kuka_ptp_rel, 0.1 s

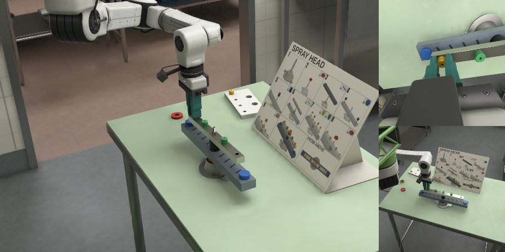R joints -48 76 98 129 -74 -92 -82, 619 -89 129, 0 0 -100, 0 -100 0, 17. Torso joints 492. Base. Camera -1 -1540 935, 34 81 -47, 91 -41 -6

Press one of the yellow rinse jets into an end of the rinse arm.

PTP_REL {A1 -0.09, A2 -0.26, A3 0.81, A4 -0.31, A5 0.69, A6 0.53, A7 0.21}
GRIP(7.6)
SET_torso({t1 0.9})
